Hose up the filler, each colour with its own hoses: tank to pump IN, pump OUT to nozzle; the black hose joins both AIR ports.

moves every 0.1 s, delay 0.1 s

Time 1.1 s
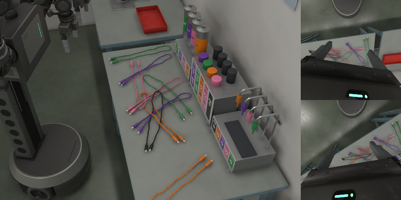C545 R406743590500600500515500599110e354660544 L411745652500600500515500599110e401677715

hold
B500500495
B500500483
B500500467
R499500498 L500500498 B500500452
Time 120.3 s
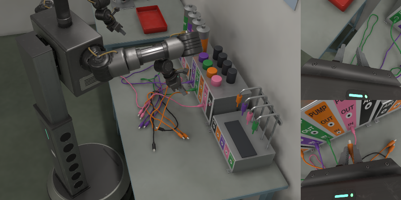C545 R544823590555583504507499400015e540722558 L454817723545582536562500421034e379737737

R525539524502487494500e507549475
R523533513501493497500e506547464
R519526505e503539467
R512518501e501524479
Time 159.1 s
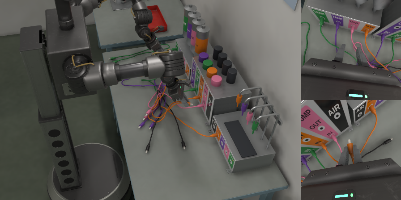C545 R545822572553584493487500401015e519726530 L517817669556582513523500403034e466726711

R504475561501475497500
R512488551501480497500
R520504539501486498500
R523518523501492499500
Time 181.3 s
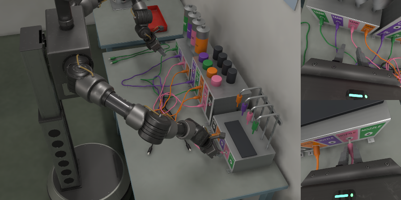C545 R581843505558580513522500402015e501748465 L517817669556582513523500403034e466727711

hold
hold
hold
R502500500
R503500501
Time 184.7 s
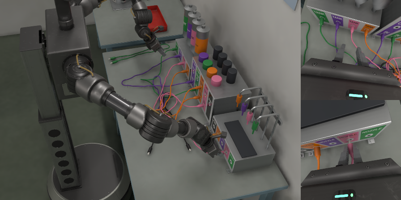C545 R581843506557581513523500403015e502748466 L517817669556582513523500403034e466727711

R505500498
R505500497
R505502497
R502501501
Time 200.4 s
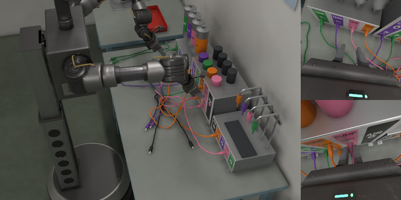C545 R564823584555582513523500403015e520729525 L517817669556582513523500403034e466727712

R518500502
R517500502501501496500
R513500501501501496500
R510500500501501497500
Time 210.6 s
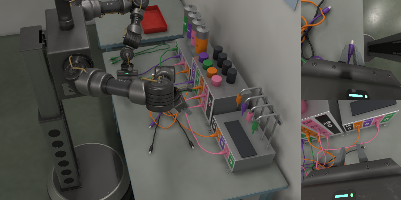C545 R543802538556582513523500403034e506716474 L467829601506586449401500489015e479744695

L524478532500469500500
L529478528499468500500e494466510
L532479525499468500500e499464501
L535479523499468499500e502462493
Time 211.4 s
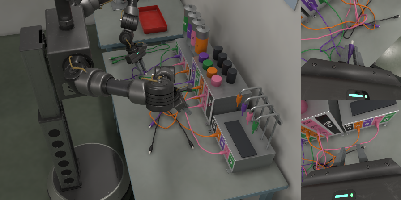C545 R543802538556582513523500403034e506716474 L490813621542585468440500420015e476720696

L550490514500468498500e512472459
L557495511500468498500e513479456
L562499508500468498500
L565503506500469498500
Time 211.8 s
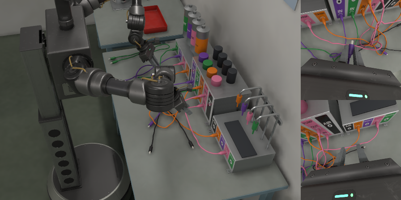C545 R543802538556582513523500403034e506716475 L510809627554584489479500402015e481709682

L565507505500471499500
L559516506500479499500
L550524507500487499500
L537528507500494499500e509536493
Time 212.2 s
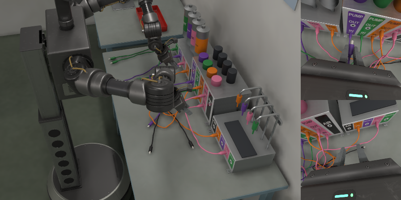C545 R543802538556582513523500403034e506716474 L536811629555583510517500402015e486714668

L525528506e506534500
L513522503e504525501
L506515502500500500500
L502508500
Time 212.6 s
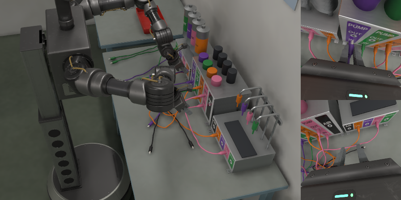C545 R543802538556582513523500403034e506716474 L548822632555582513523500403015e489726666

hold
hold
hold
L502500500
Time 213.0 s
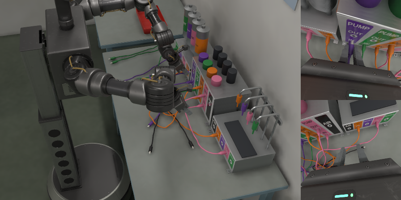C545 R543802538556582513523500403034e506716474 L548824631555582514523501403015e489728666

L506501500
L508501500
L508501501
L508500502
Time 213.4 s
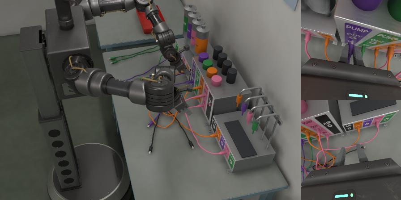C545 R543802538556582513523500403034e506716474 L551824631555582514523500403015e489728665

L508499503
L509499503
L509499503
L508500503
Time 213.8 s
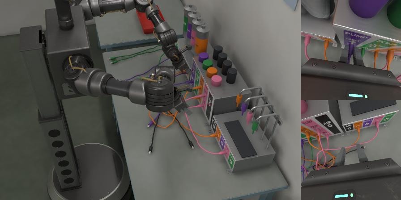C545 R543802538556582513523500403034e506716474 L554824632554583514523501403015e489729665

hold
hold
L509500504500500497500
L512500505501500496500
L514499506
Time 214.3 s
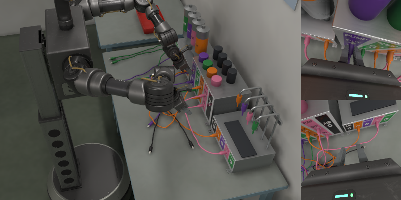C545 R542802538556582513523500403034e506716474 L554824633555583513523500403015e489730665

L516499507501500497500e500505502
L514499506501499496500e499507504
Le499510506
L509499504500499497500
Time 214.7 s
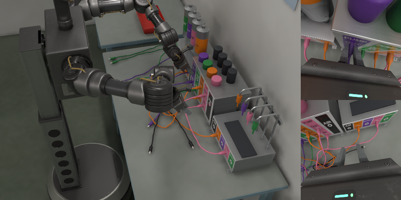C545 R542802538556582513523500403034e506716474 L555824633556582513522501403015e489731665

L505499503500500499500
L501499501
L498499499500500500500
L497499499
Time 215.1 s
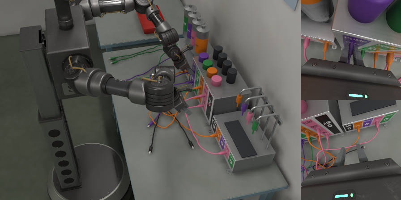C545 R543802538556582513523500403034e506716474 L555824633556582513523500403015e489732667

hold
hold
L499499500
hold
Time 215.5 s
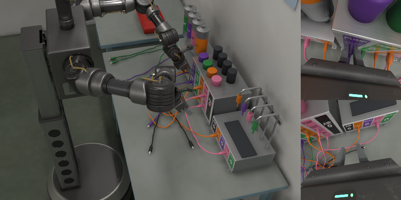C545 R543803538556582513523500403034e506716474 L555824633556582513523500403015e489732667

hold
hold
L500500500
hold
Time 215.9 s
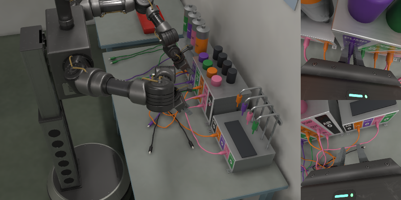C545 R543802538556582513523500403034e506716474 L555824633556582513523500403015e489732667

hold
hold
L499500500500500500515
hold
hold
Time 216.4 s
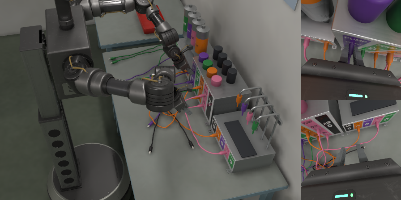C545 R543802538556582513523500403034e506716474 L555824633556582513523500403017e489732667

hold
hold
R499501501500502501500 L497496500
R497502503500506501500 L493489499
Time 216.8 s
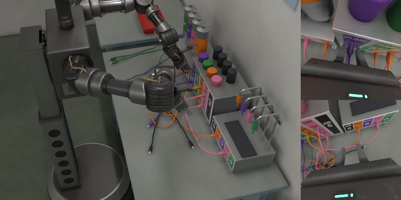C545 R543803538555582513522500402034e506716475 L555824633556582513523500403030e489732667

R493505505500512501500 L481484505
R488507509500519500500 L467482516499500501504
R484509512499525500500 L456486529
R482510514499529501500e519482590 L450493541
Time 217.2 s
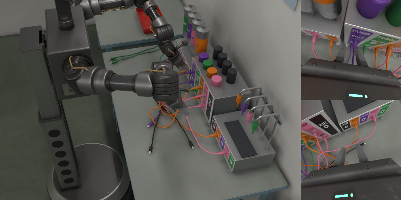C545 R540805540556583503503501400034e511714486 L546818636555582513523500403030e487727673

R482511514499530501500e511483591 L448499547e479489548
R482511512500531501500e502485587 L447501548
R482512511500531501500e497491576 L451501543
R482512511500531501500 L457501537
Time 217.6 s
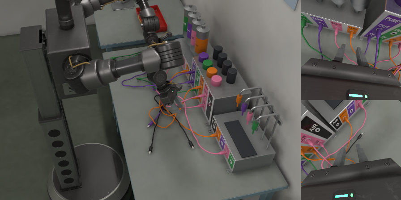C545 R532810546550584477458500409034e516707527 L523817656555582512523499403034e477722696

R481512512500531501500e494504552 L468501528
R482512512501531501500e493505543 L479501519
R482512512501531501500e494508535 L489501509
R482513512501531501500 L496500503
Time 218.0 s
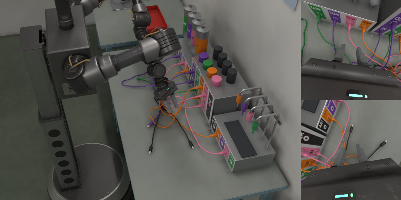C545 R524815551535584459424500435034e513709545 L514817665555582512522499403034e470722706

R482513512501530501500e498514520 L499500500
R482512512501530501500e495510522
R482512512501530500500e497510516
R481512513501530500500e500514510
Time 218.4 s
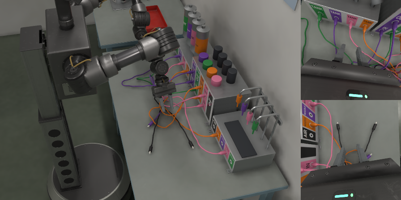C545 R518819555517585450406500467034e512713552 L513817665555583513523500403034e470722706

R481512512501530500500
R482512512501530501500
R483512512501530500500
R483512512501530500500
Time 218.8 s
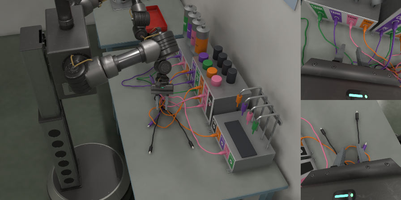C545 R511824560496586448400500508034e513719554 L513817665555583513523500403034e470722706

R482514513501530500500
R482516512501530500500
R484521510501526500500
R488528508501520500500e504527493
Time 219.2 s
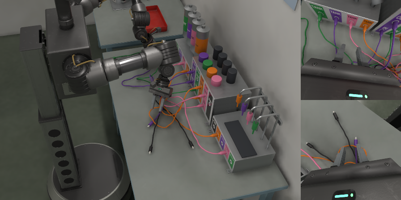C545 R504830566475586455412500548034e515728551 L513817665555583513523500403034e470722706

R493529504501512499500e501523497
R497523502
R499512501
hold
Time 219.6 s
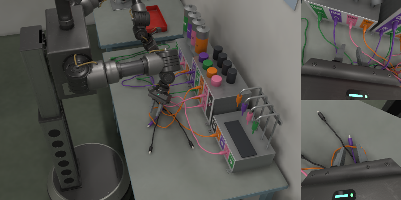C545 R501840567470587460420500561034e516738550 L513817665555583513523500403034e470722706

R500501500
hold
hold
R498501497500500500490
R496502494
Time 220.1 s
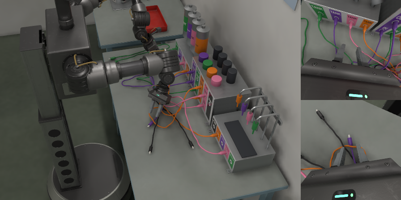C545 R501841567470587460420500560034e516739550 L513817665555583513523500403034e470722706

R493505489
R491507486
R490510484500501501500
R491512485
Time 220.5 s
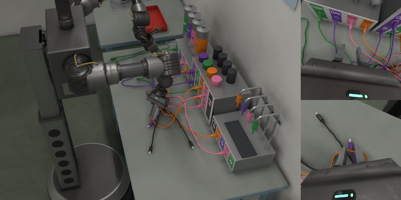C545 R498843563470587460420500560024e517740546 L513817665555583513523500403034e470722706

R492515489
R494516492
R496516495
R498514497
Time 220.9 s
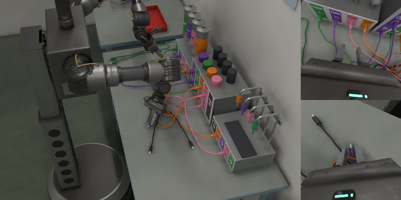C545 R495849558469586460421499561024e518745543 L513817665555583513523500403034e470722706

R499509498
R499505499
R501503502
R503501504
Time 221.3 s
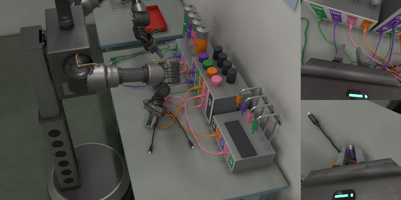C545 R495853558469586460421499561024e517748543 L513817665555583513523500403034e470722706

R504500506
R505500506
R504500506
R503500504
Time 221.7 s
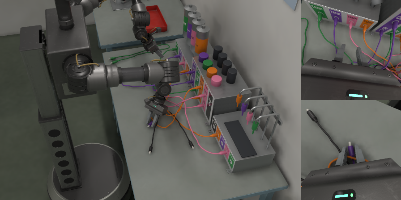C545 R497853560469586460421499561024e517749545 L513817665555583513523500403034e470722706

R502500502
hold
hold
R500500500500500500476
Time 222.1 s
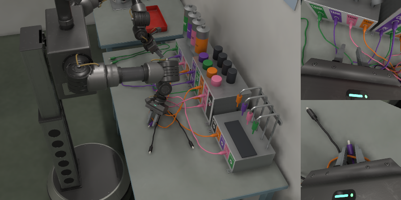C545 R497853561469586460421499561024e516749546 L513817665555583513523500403034e470722706

hold
hold
hold
hold
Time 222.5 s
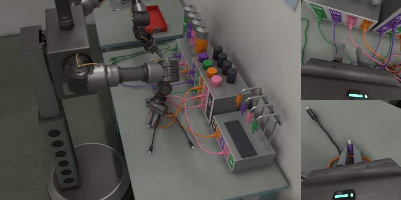C545 R497853561469586460421499561015e516749546 L513817665555583513523500403034e470722706

hold
R496495495500500499500
R492489488500499499500e504487489
R491480477500493500500
R494473469499486500500
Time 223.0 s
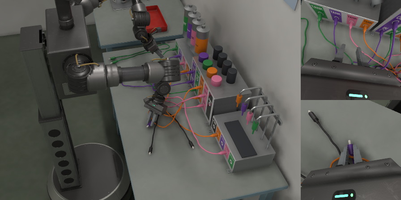C545 R495850558470587460420500560015e517747544 L514817665555583513523500403034e470722706

R503472466499478500500
R512475468499472500500
R519478470498469501500
R521479472498468501500
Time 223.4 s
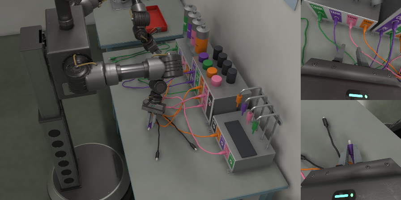C545 R498840545485587452405500531015e519736539 L513817665555583513523500403034e470722706

R523481473498468500500e500474497
R525483474499468500500e499476495
R528486474499469500500
R530488475500469500500
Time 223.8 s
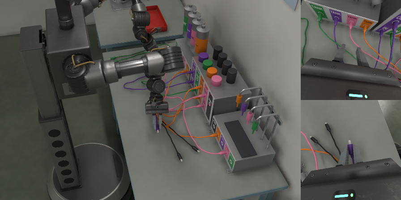C545 R507833535507586449401500487015e519726538 L513817665555583513523500403034e470722706

R533489476500468499500
R534491476500468499500
R534492477500468500500e501492457
R535492477500468500500e499496445
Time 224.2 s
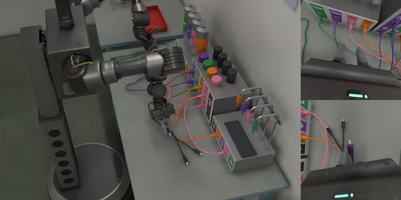C545 R522828525530586458419500441015e519719524 L513817665555583512523500403034e470722706

R537493479500468499500e496502432
R538496481500468499500e490511417
R538498484500468500500e482523408
R538500486500468500500e473531407
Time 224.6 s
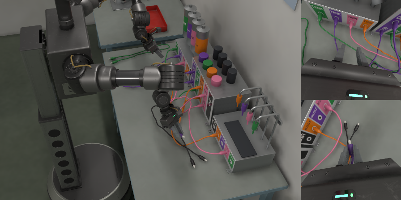C545 R534826519543586473447500415015e517720503 L513817665555583512523500403034e470722706

R540501488500469499500e467528419
R541503491500469498500e467525434
R543504495500469498500e469524449
R545507497500469499500e477519465
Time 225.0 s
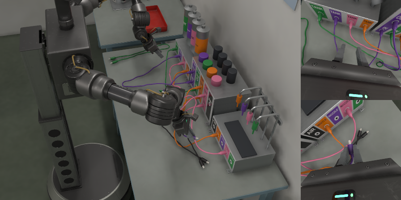C545 R549827516550586493487499401015e507731472 L513817665555583513523500403034e470722706

R547515498501473499500e489515484
R547523501501479499500
R538529502500488499500
R528527503500495499500
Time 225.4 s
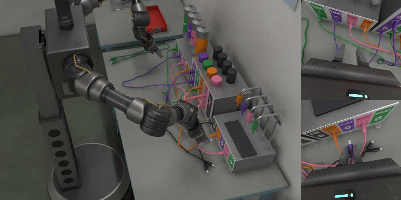C545 R568836517550586511521500402015e504740467 L513817665555583513523500403034e470722706

R517522502
R509515500
R504508498
hold
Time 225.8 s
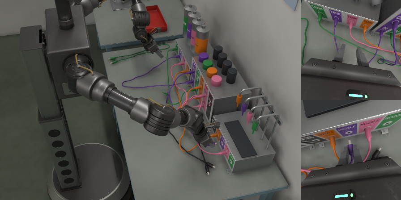C545 R572842518550586511523500403015e506744471 L513817665555583513523500403034e470722706

R502501498
hold
hold
R497493499500501500500
R490484499501504500500
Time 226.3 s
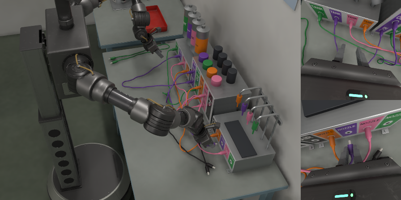C545 R572842518550586511522500403015e506744471 L513817665555583513523500403034e470722706

R480472496501510499500
R471467493500516500500
R467473489500523500500e497483495
R468484487500529500500e505489505
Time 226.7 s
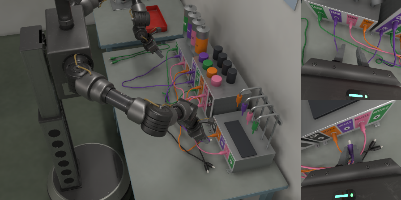C545 R563831517552585504507500400015e503739466 L513817665555583513523500403034e470722706

R469493484500532500500e510492515
R470497484500532500500 L501500500
R469499483500532501500
R470496485500532501500e516491529
